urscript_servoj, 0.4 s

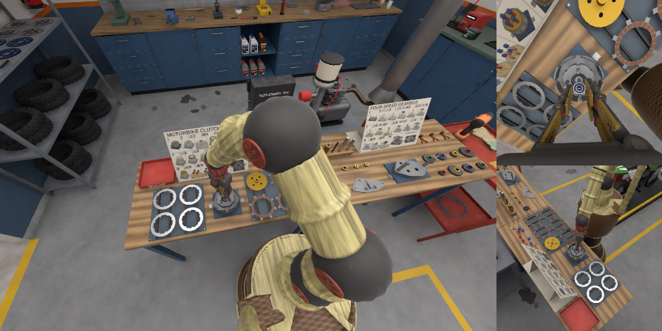R joints -28 5 39 104 0 32 -107, 441 218 129, 0 0 -100, -71 -70 -1, 26. Torso joints 321. Base. Camera 46 180 926, 55 -11 -83, -20 -98 0
servoj([-0.4848, 0.0810, 0.6732, 1.8207, 0.0063, 0.5577, -1.8735])
rq_move(205)
set_torso([0.321])
set_base([0.000, 0.000, 0.0000])

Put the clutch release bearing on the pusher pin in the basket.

servoj([-0.4833, 0.1000, 0.6842, 1.8120, 0.0063, 0.5367, -1.8753])
rq_move(219)
